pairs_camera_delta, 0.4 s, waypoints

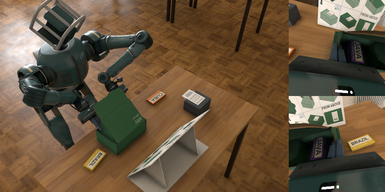R -218 161 1563, 67 74 -11, -67 53 -53, 2. L -83 56 1674, 66 74 -10, -66 52 -54, 2. Base. Camera 1331, 0 -72 -70

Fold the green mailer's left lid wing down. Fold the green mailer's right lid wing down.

R: position x=+4 y=-5 z=-13 rotation rx=+5.0 ry=-3.8 rz=+4.5 grip=+20 | L: position x=+5 y=-8 z=-15 rotation rx=+4.6 ry=-3.5 rz=+4.2 grip=+20 | base forward=+0 left=+0 turn_left=+0.0
